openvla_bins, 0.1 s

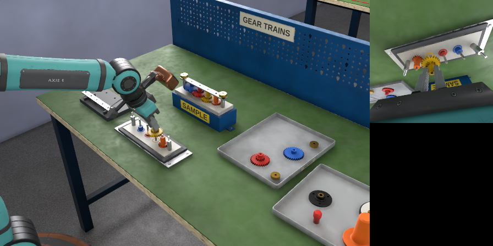R -101 6 1330, 34 62 71, -63 -41 65, 15. Camera 834, -5 -83 -56

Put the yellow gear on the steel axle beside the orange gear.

128 130 129 128 128 128 0
